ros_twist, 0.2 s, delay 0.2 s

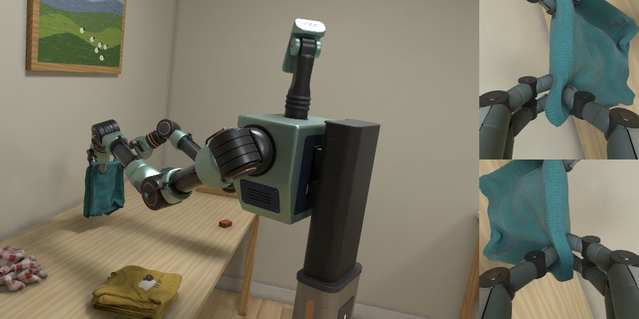R 787 -60 249, 68 34 -65, 70 -2 71, 4, tips 0 -9 143, 12 12 146, -12 12 146. L 789 45 251, 65 -39 -65, -70 3 -71, 4, tips 0 10 143, 12 -11 146, -12 -12 146. Base. Camera -485 1069 646, 54 -82 -19, -82 -56 12

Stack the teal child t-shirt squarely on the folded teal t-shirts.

right_twist: {linear: {x: 0.093, y: -0.002, z: 0.018}, angular: {x: 0.00, y: -0.24, z: 0.00}}
right_gripper: {position: 0.000}
right_thumb: {thumb_x: 0.000, thumb_y: 0.017, thumb_z: -0.011}
right_index: {index_x: 0.000, index_y: -0.015, index_z: -0.008}
right_middle: {middle_x: 0.000, middle_y: -0.015, middle_z: -0.008}
left_twist: {linear: {x: 0.091, y: 0.000, z: 0.013}, angular: {x: -0.03, y: -0.24, z: 0.03}}
left_gripper: {position: 0.000}
left_thumb: {thumb_x: 0.000, thumb_y: -0.018, thumb_z: -0.011}
left_index: {index_x: 0.000, index_y: 0.015, index_z: -0.007}
left_middle: {middle_x: 0.000, middle_y: 0.020, middle_z: -0.007}
cmd_vel: {linear: {x: 0.000, y: 0.000}, angular: {z: 0.00}}
